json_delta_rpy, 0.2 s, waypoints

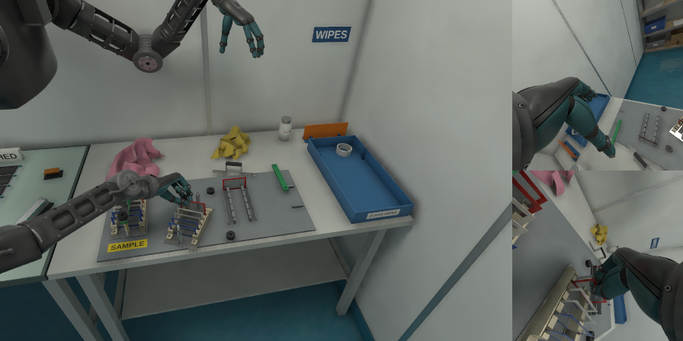R 371 -109 886, 60 -13 -79, 39 91 14, 0, tips 15 40 124, 24 51 126, 6 53 125, -10 42 58. L 567 96 1271, 1 -15 -99, -74 66 -10, 96, tips 15 12 123, 21 -106 124, 4 -106 125, -13 -107 122. Base. Camera 406 -808 1568, 20 75 -63, 98 -21 5

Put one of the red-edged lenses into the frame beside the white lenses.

{"right": {"position": {"x": 0.1, "y": -0.1, "z": -4.9}, "thumb": {"thumb_x": 0.2, "thumb_y": 7.0, "thumb_z": -2.1}, "index": {"index_x": -1.3, "index_y": -3.9, "index_z": -1.4}, "middle": {"middle_x": -0.7, "middle_y": -3.1, "middle_z": -1.8}, "ring": {"ring_x": 0.0, "ring_y": 0.1, "ring_z": -0.2}}, "left": {"position": {"x": 0.0, "y": 0.0, "z": 0.1}}, "base": {"forward": 0.1, "left": 0.0, "turn_left": 0.0}}
